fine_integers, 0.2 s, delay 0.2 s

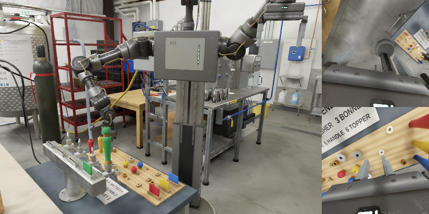R 343 -362 95, 0 0 -100, -62 -79 0, 36. L 493 397 671, 0 0 -100, 0 -100 0, 110. Base. Camera 1350 267 655, -92 -30 -26, -31 95 1
34339,-36240,9505,29671,-10272,-46,3581,49289,39654,67099,31407,4,7,11000,0,0,0

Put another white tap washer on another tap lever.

32168,-37731,5596,29803,-9878,-56,3581,49315,39677,67102,31409,5,5,11000,9,0,0
